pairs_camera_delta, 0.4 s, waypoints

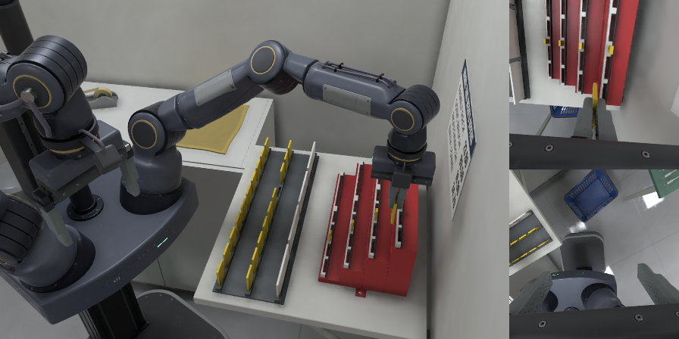R -221 59 712, 5 75 66, -63 54 -56, 110. L 283 64 1001, 5 75 66, 97 13 -22, 4. Base. Camera 978, -6 -75 -66

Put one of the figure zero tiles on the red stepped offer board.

R: position x=+0 y=+0 z=+0 | L: position x=+16 y=+30 z=+2 rotation rx=-0.2 ry=+0.4 rz=-0.4 grip=-4 | base forward=+0 left=+0 turn_left=-0.1
